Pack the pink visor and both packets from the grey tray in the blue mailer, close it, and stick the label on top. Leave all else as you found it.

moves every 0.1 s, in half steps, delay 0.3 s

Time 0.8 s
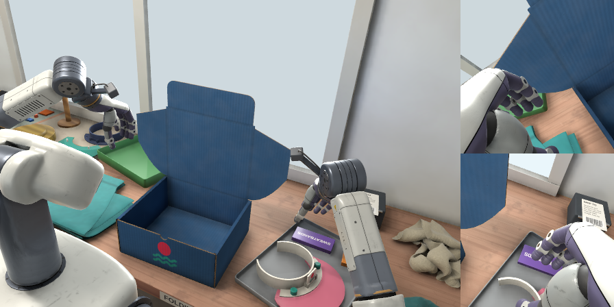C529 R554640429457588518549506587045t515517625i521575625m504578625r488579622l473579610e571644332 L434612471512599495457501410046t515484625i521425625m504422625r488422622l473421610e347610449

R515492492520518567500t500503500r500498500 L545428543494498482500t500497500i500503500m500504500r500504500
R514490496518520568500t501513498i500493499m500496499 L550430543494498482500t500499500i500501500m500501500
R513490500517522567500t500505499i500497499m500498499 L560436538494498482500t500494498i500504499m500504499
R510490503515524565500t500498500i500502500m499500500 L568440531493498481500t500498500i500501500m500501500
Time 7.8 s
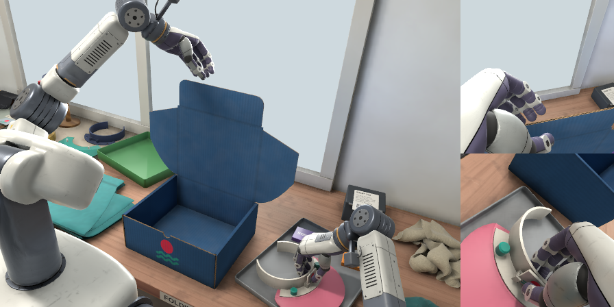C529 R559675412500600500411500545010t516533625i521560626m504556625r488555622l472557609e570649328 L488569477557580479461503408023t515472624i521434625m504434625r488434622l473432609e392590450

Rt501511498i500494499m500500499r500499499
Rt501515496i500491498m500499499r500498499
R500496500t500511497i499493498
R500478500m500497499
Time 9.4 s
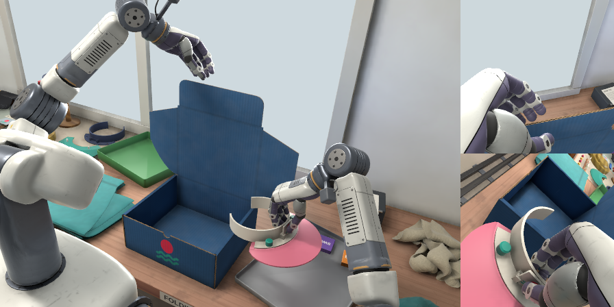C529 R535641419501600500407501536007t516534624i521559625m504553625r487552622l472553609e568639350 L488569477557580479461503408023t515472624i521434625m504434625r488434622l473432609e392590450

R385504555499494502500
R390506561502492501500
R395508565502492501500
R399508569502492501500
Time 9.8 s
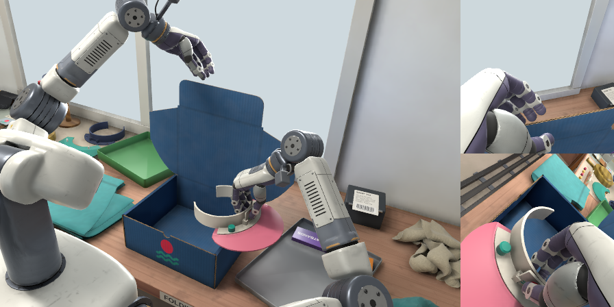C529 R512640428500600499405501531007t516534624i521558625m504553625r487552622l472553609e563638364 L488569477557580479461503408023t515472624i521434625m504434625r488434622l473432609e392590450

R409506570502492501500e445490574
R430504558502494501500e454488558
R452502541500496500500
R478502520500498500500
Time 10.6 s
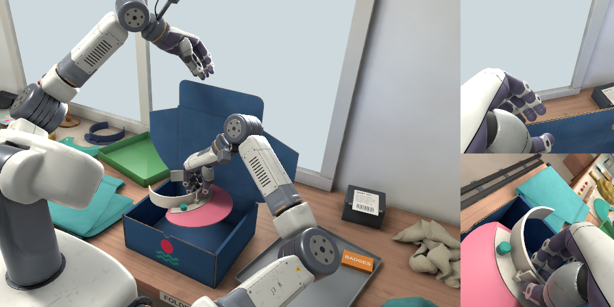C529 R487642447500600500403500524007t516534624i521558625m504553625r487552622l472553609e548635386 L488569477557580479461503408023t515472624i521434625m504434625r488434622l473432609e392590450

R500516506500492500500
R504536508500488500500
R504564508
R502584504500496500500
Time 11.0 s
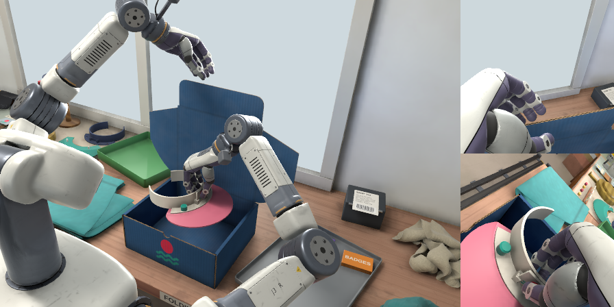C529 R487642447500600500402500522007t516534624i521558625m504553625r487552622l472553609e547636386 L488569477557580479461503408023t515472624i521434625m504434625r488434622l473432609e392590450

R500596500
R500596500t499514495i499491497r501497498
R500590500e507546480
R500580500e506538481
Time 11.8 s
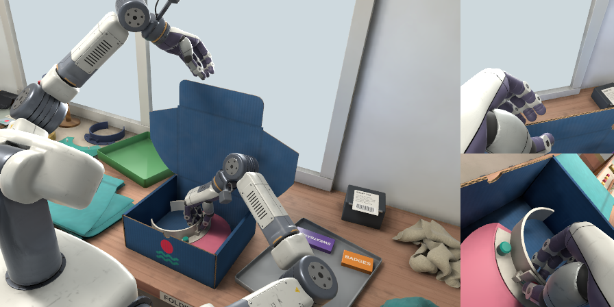C529 R487672448500600500402500518007t515534624i521559625m504553625r487552622l472553609e549653381 L488569477557580479461503408023t515472624i521434625m504434625r488434622l473432609e392590450

hold
hold
hold
Rt499511497i500493498m500499499r500498499 L513502506500504500500
R500498500t500504499i500498499m500499500r500499500 L529504512500510500500
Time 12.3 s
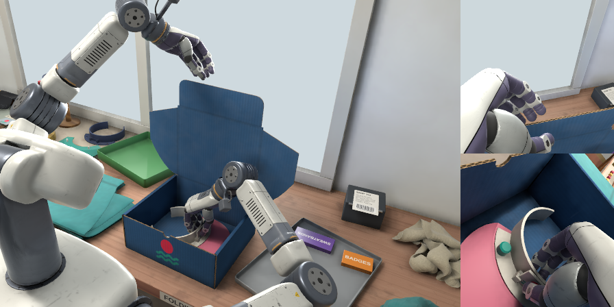C529 R487675448500600500402500518007t515534624i521559625m504553625r487552622l472553609e549654380 L488569477557580479461503408023t515472624i521434625m504434625r488434622l473432609e392590450

R500496500t500499500i500501500m500501500r500501500l500501500 L540508515500514500500
R502490501t500497500i500503500m500503500r500503500l500504500 L537508515500512500500
R500476500t500495500i500505500m500505500r500504500l500506500 L522506511
R498458499t500484500i500516500m500517500r500519500l500520500
R500448497501508498500t500475500i500526500m500529501r500530500l499525501
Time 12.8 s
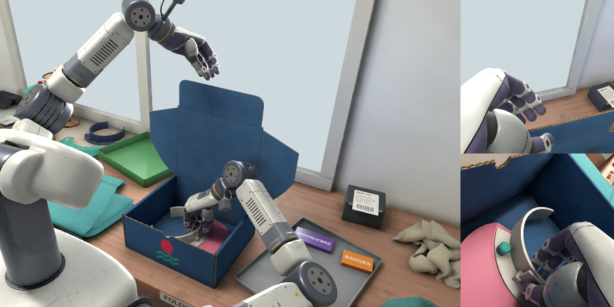C529 R487675448500600500402500518010t516532624i521560626m504554625r487553622l472554609e549654381 L493570479555580476456503410023t515472624i521434625m504434625r488434622l473432609e398590450

R505442497501516498500t500481500i500520500m500525500l501524500
R516442493503526497500
R530442486501534496500r500506499
R541444477501540496500l500504499
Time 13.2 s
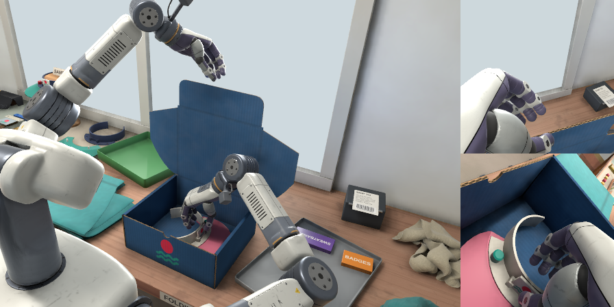C529 R487667448500600500402500521052t515513625i521581626m504578626r487577622l471578611e549649381 L495571480555580475454503411023t515472624i521434625m504434625r488434622l473432609e399590450

R552448470501542496500
R561456465502542494500e546470440 L501500498500502500500
R568462460502540494500e546470434 L501500498
R575470458502542494500 L500500500
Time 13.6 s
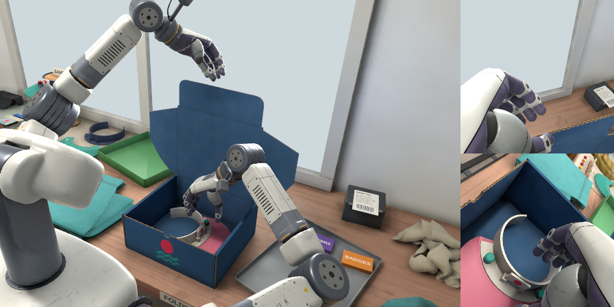C529 R493656445503600501410502543064t515507625i521586626m504586625r487587621l473588609e555644375 L495571480555580475454503411023t515472624i521434625m504434625r488434622l473432609e399590450

R577478458501540496500
R579486460501542496500
R579494462501540496500
R581504466502540494500
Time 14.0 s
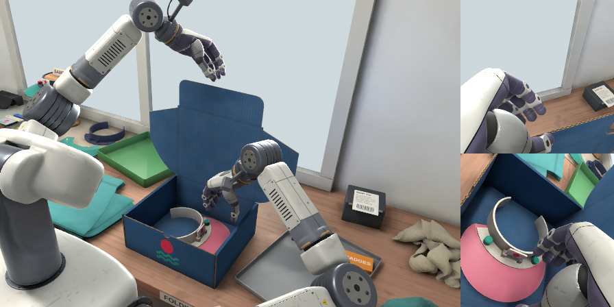C529 R506649437507600502425504566064t515507625i521586626m504586625r487587621l472589609e564639362 L495571479555580474453503412023t515472624i521434625m504434625r488434622l473432609e399590450

R583508473502540494500
R581514482502542494500
R582518491501542496500
R579524499501542496500
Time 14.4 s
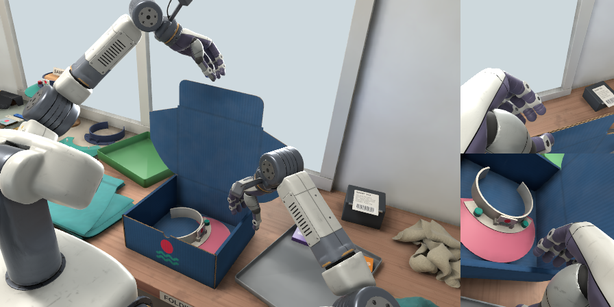C529 R522648430510599501445505583064t515507625i521586626m504586625r487587621l472589609e569638348 L495571479555580474453503412023t515472624i521434625m504434625r488434622l473432609e399590450

R580528508502540494500
R580530521502540494500
R581530532502542494500
R576530544502542494500e497504516
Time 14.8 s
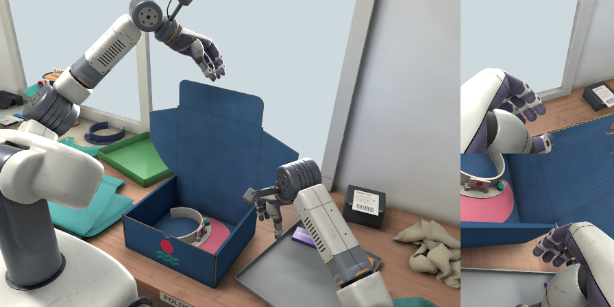C529 R538652429513599499470505595064t515507625i521586626m504586625r487587621l472589609e570639340 L495571479555580474453503412023t515472624i521434625m504434625r488434622l473432609e399590450

R572530554502540494500e495502527
R566530561502540494500
R564530567502540494500
R558530568504542493500
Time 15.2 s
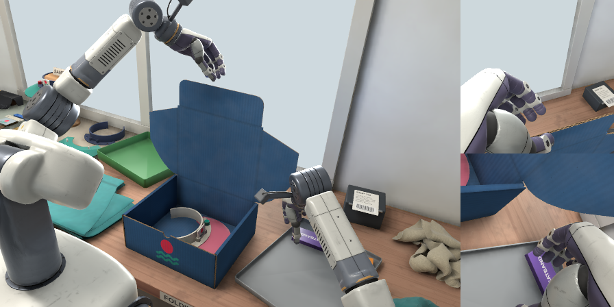C529 R553658435516599496498504600064t515507625i521586626m504586625r487587621l472589609e570640341 L495571479555580474454503412023t515472624i521434625m504434625r488434622l473432609e399590450

R552530565504542493500
R537532552502540494500
R524532539504536495500
R510536522503524497500
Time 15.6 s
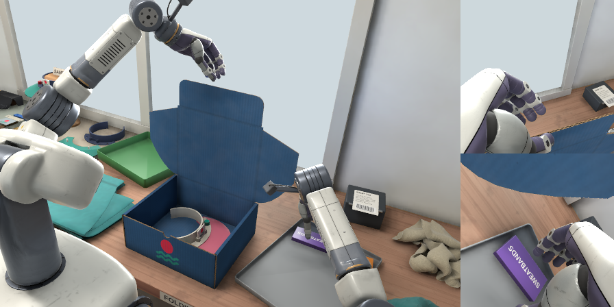C529 R565663447518598493525503597064t515507625i521586626m504586625r487587621l472589609e567642352 L495571480555580474454503412023t515472624i521434625m504434625r488434622l473432609e399590450

R505538510503512497500
R500528503
hold
R498500499500500500500
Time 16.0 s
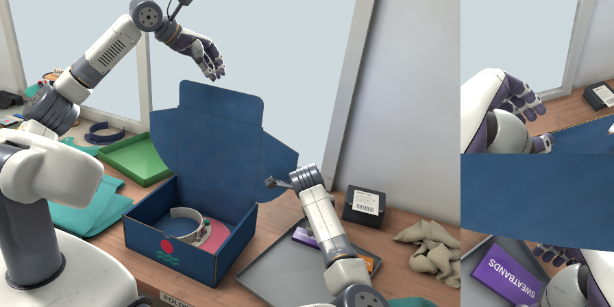C529 R569670454518598491544500590064t515507625i521586626m504586625r487587621l472589609e565644357 L495571480555580474454503412023t515472624i521434625m504434625r488434622l473432609e399590450

hold
hold
hold
R497510503
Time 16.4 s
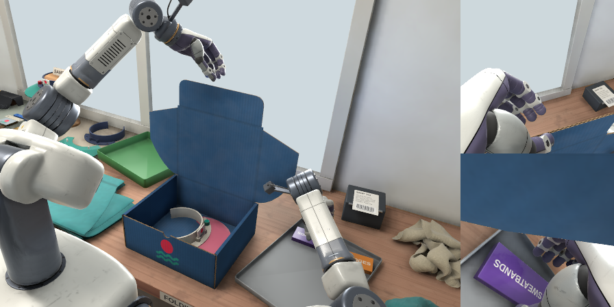C529 R569672454519598491545500589064t515507625i521586626m504586625r487587621l472589609e565645357 L495571480555580474453503412023t515472624i521434625m504434625r488434622l473432609e399590450

R496522505
R496532505
R497534503
R499532502e501506496
R498528499
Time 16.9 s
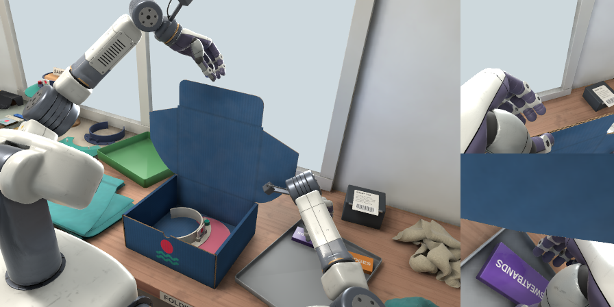C529 R569675454519598491545500589064t515507625i521586626m504586625r487587621l472589609e565646357 L495571479555580474453503412023t515472624i521434625m504434625r488434622l473432609e399590450

R501514498
R500506500
hold
hold
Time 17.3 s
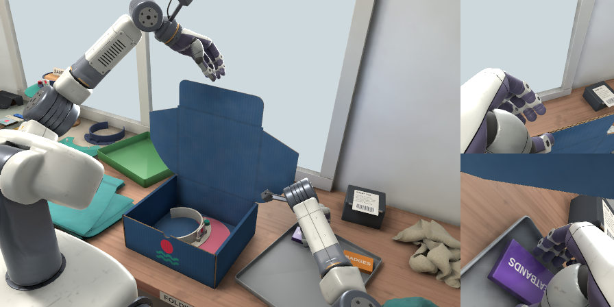C529 R569681454519598491545500589064t515507625i521586626m504586625r487587621l472589609e565648356 L495571480555580474453503412023t515472624i521434625m504434625r488434622l473432609e399591450

Rt500505500i500496500m500495500r500495500l500495500
hold
Rm500495500r500495500l500495500
Rt500504500i500496500m500495500r500495500l500495500
Rt500504500i500496500m500495500r500495500l500495500
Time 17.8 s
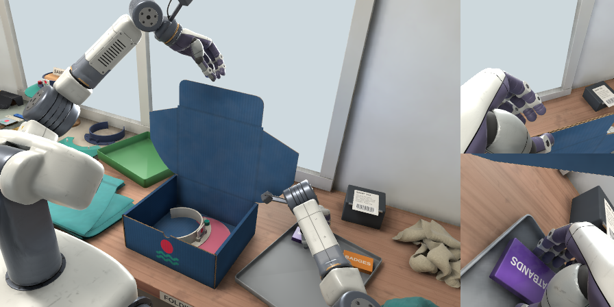C529 R569681455519598491545500589058t515510625i521583626m504583625r487583621l473585609e565648356 L495571480555580474453503412023t515472624i521434625m504434625r488434622l473432609e399590450

Rt500499500i500495500m501500500r500495500l500495500
Rt499500500i500500499m501500500r500496500
Rt500505500i500499500m500499500l500498500
Rt500511499i500497500m500497500
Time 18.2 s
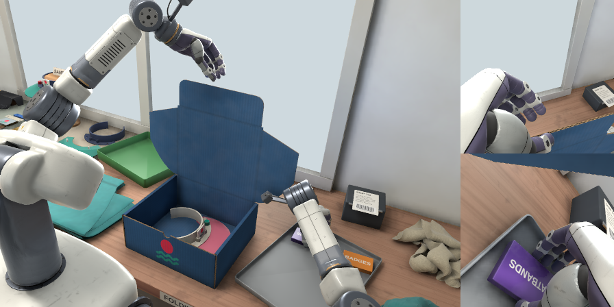C529 R569681455519598491545500589053t516511625i521580626m504579625r487577621l473579609e565648356 L495571480555580474453503412023t515472624i521434625m504434625r488434622l473432609e399590450

Rt501513499i500495500
R500496500t501511499i500494499m500496499
R500480500t501511499i500492499m500493499r500498500l500498500
R497460497
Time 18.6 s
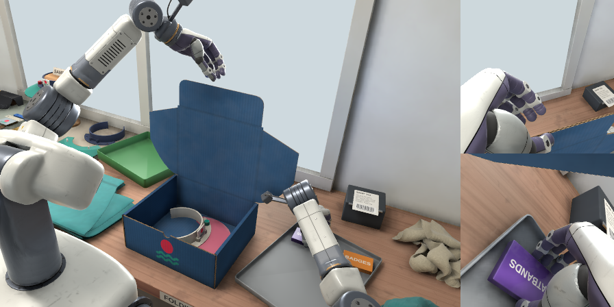C529 R569681455519598491545500589051t515514625i521580626m504580626r487575621l473577609e565648356 L495571480555580474453503412023t515472624i521434625m504434625r488434622l473432609e399591450

R490440481l500498500
R480432459
R464432435
R448436419
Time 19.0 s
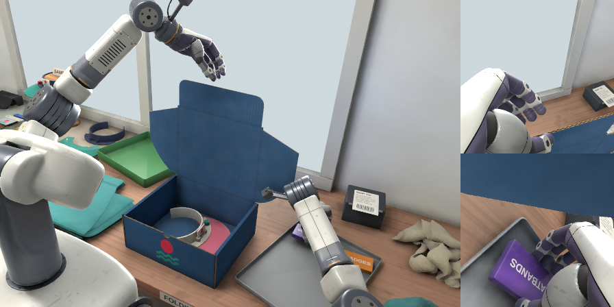C529 R568675454519598491545500589050t516514625i521579625m504579626r487573621l473575609e565645356 L495571480555580474453503412023t515472624i521434625m504434625r488434622l473432609e399591450

R431440420
R421440430t500512498e508470481
R405444448
R395446466
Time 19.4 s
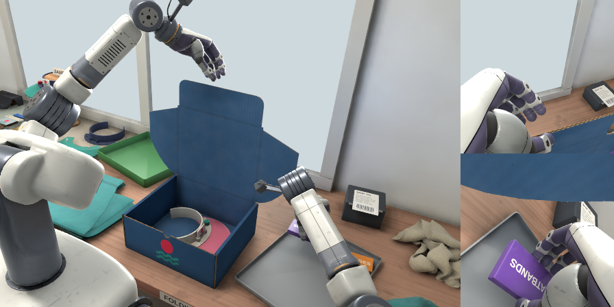C529 R559662440519598492545499589050t516514625i521579625m504579626r487573621l473575609e568642349 L495571479555580474453503412023t515472624i521434625m504434625r488434622l473432609e399591450

R387454491e481466565
R383460508e475442573 Le496496499
R383468524e467422579
R382472534e458406577
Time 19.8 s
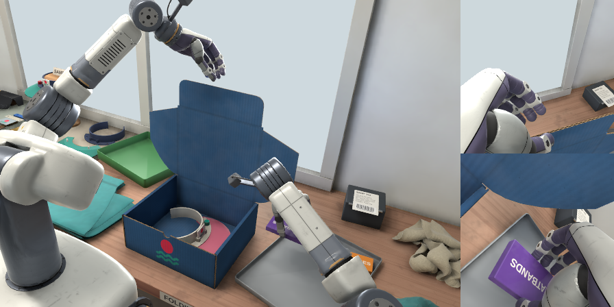C529 R540652433519598492545499589050t516514624i521579625m504579626r487573621l473575609e567636354 L495571479555580474454503412023t515472624i521434625m504434625r488434622l473432609e399591449

R384484541e448404577
R385490546e438408576
R386496548e428416575
R385502549e418426575
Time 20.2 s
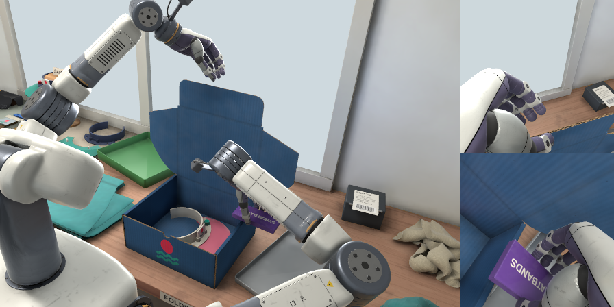C529 R518647438519598491545500589050t516514624i521579625m504579626r487573621l473575609e560620368 L495571479555580474454503412023t515472624i521434625m504434625r488434622l473432609e399590449

R388508549e415452575
R388514549e413480578
R387524546e411500577
R390532543e408508571
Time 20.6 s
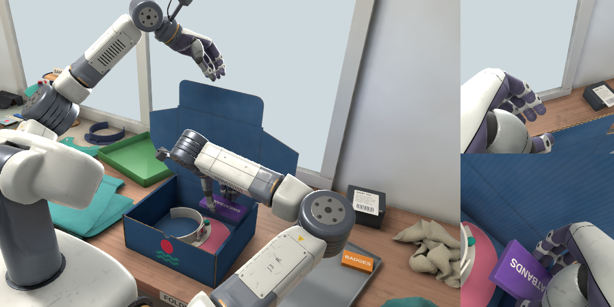C529 R496647447519598491545500589050t516514624i521579625m504579626r487573621l473575609e545606383 L495571479555580474453503412023t515472624i521434625m504434625r488434622l473432609e399590449

R396546535e417516561
R411556527
R445558516
R475550508
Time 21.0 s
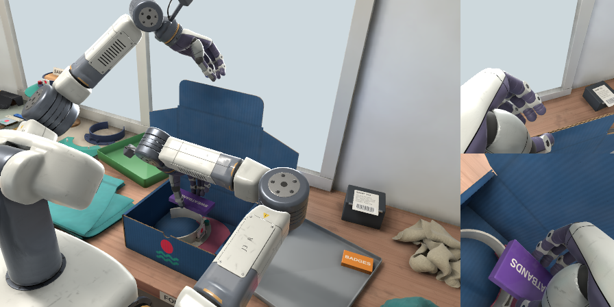C529 R475652455519598491545500589050t516514624i521579625m504579626r487573621l473575609e528606397 L495571480555580474453503412023t515472624i521434625m504434625r488434622l473432609e399590449

R497532500t499512499
hold
hold
hold
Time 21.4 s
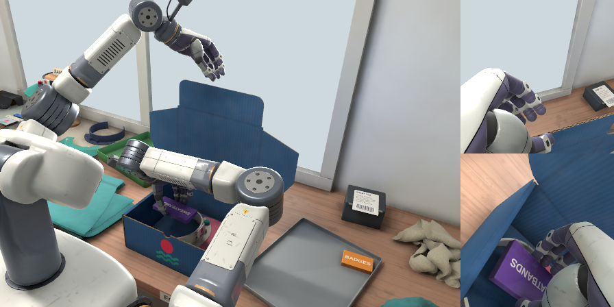C529 R468662458519598491545500589050t516514624i521579625m504579626r487573621l473575609e522611401 L495571480555580474453503412023t515472624i521434625m504434625r488434622l473432609e399590450

hold
R502514504500498500500 L500516500
R503530505 L500534500
R502552507 L498550499
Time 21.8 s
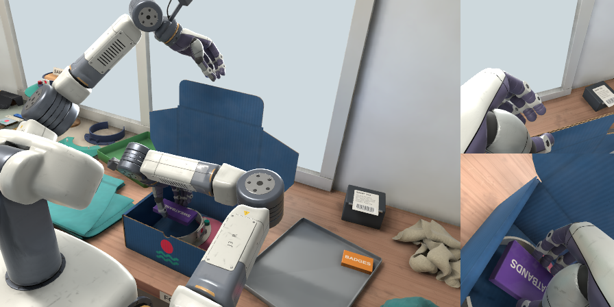C529 R468662457519598491545500589050t515514624i521579625m504579626r487573621l473575609e522612401 L495571480555580474453503412023t515472624i521434625m504434625r488434622l473432609e399590450

R502564504 L500554500
R499566502e500530506 L500550500
R498560499e498526506 L500544500
R500544500 L498526499
